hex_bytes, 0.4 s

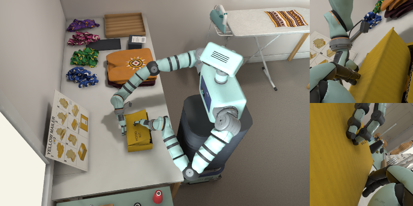R -144 1324 744, -1 97 -25, 24 -24 -94, 48, tips 13 9 105, 18 69 105, 3 70 106. L -21 1274 738, -16 98 7, 90 18 -40, 81, tips 12 7 103, 18 -92 103, 4 -91 105. Base. Camera 1368, 3 81 59, 100 -4 0

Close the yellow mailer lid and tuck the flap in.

80080080080080080066880080080080380680D80080080084286A7F3530816815189800800800800800800800800800800800800
